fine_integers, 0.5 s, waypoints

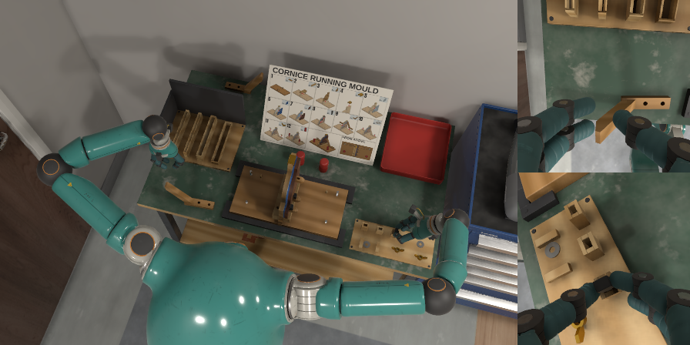R 414 -472 51, 0 55 -84, 91 -35 -23, 16, tips 0 -12 144, 12 13 144, -12 30 147. L 396 303 177, 0 0 -100, 2 -100 0, 16, tips 0 17 146, 12 -16 147, -12 -16 147. Base. Camera -263 -248 1718, 41 15 -90, 28 -96 -3
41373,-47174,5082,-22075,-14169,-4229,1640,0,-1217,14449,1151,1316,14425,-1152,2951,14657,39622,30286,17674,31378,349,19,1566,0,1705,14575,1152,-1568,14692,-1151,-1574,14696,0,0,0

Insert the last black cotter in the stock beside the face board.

41427,-47197,7708,-22149,-14212,-4174,52,0,-778,14337,1152,981,14324,-1151,3016,14732,39639,30303,17663,31411,376,-29,1418,0,1645,14581,1152,-1556,14696,-1152,-1443,14519,8,-10,5
